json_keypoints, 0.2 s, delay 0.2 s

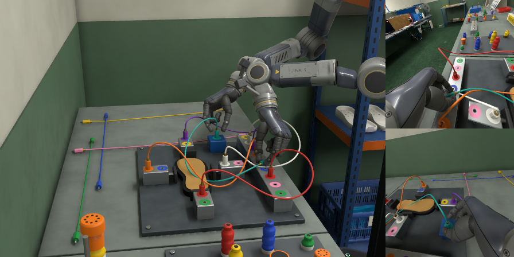R 520 -165 81, 25 63 -73, 92 -40 -4, 11, tips 15 29 124, 15 66 125, 7 44 74, -9 40 66, -21 39 59. L 486 50 66, 40 14 -91, 33 -95 0, 2, tips 15 -35 124, 16 -60 125, 7 -44 72, -9 -40 64, -21 -40 58. Base. Camera 1052 980 593, -34 -86 -38, -93 37 0
{"right": {"points": [490.5, -241.2, 169.2, 506.2, -159.1, 81.7, 534.4, -171.5, 80.6], "thumb": [15.0, 28.7, 124.3], "index": [15.4, 65.6, 125.2], "middle": [6.7, 43.5, 74.0], "ring": [-9.5, 40.1, 66.3], "little": [-20.8, 39.1, 59.4]}, "left": {"points": [437.3, 33.7, 175.0, 489.2, 39.7, 66.4, 482.0, 60.6, 66.4], "thumb": [14.9, -34.7, 124.3], "index": [15.6, -60.1, 125.2], "middle": [6.7, -43.5, 72.3], "ring": [-9.5, -40.5, 64.0], "little": [-20.9, -39.6, 57.8]}, "base": [0.0, 0.0, 0.000]}

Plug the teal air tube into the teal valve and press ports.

{"right": {"points": [492.0, -221.5, 168.8, 505.6, -138.9, 81.4, 534.0, -150.6, 80.2], "thumb": [14.9, 28.8, 124.3], "index": [15.4, 66.1, 125.0], "middle": [6.6, 43.6, 74.2], "ring": [-9.5, 40.2, 66.3], "little": [-20.6, 39.0, 59.5]}, "left": {"points": [431.1, 52.5, 174.6, 482.3, 60.6, 65.9, 475.0, 80.1, 65.9], "thumb": [15.1, -36.4, 123.5], "index": [15.6, -59.4, 125.0], "middle": [6.6, -43.6, 71.6], "ring": [-9.5, -40.2, 63.2], "little": [-20.6, -39.7, 57.9]}, "base": [4.8, -4.9, -0.025]}
